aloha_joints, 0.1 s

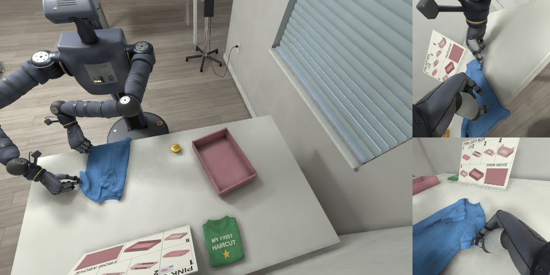R joints 78 56 -96 87 129 -30 -2, 586 -172 794, -19 64 -74, 95 31 2, 0, tips 18 37 125, 17 51 125, 6 45 63, -10 42 57, -22 41 51. L joints 85 -13 -96 93 48 -111 88, 430 -125 819, 7 37 -93, -99 11 -3, 9, tips 14 -29 124, 15 -64 125, 7 -43 74, -10 -40 66, -22 -39 60. Torso joints 557. Base. Camera 1004 294 1677, -50 17 -85, 24 97 5
[1.483, -0.232, -1.674, 1.628, 0.840, -1.932, 1.539, 0.10, 0.014, -0.029, 0.124, 0.015, -0.064, 0.125, 0.007, -0.043, 0.074, -0.010, -0.040, 0.066, -0.022, -0.039, 0.060, 1.359, 0.970, -1.671, 1.526, 2.254, -0.527, -0.030, 0.00, 0.018, 0.037, 0.125, 0.017, 0.051, 0.125, 0.006, 0.045, 0.063, -0.010, 0.042, 0.057, -0.022, 0.041, 0.051, 0.557, 0.000, 0.000, 0.000]

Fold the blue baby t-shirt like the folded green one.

[1.483, -0.232, -1.674, 1.629, 0.841, -1.932, 1.540, 0.10, 0.015, -0.029, 0.124, 0.015, -0.064, 0.125, 0.007, -0.043, 0.074, -0.010, -0.040, 0.066, -0.022, -0.039, 0.060, 1.354, 0.962, -1.630, 1.484, 2.286, -0.606, -0.088, 0.00, 0.017, 0.057, 0.118, 0.021, 0.032, 0.118, 0.006, 0.045, 0.063, -0.010, 0.042, 0.056, -0.021, 0.041, 0.052, 0.557, 0.000, 0.000, 0.000]
